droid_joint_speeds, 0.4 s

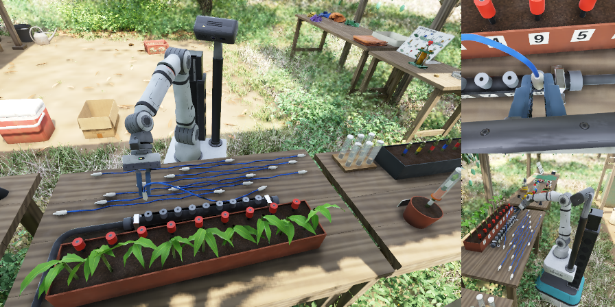R joints 10 1 108 31 33 -47, 612 -39 128, 68 16 -72, 26 -96 4, 12. Torso joints 186. Base. Camera 1111 207 726, -77 3 -64, -2 100 6

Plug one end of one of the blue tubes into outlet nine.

[-0.06, 0.13, -0.01, 0.13, -0.18, -0.04, 1.00, 0.000, 0.000, 0.000, 0.000]
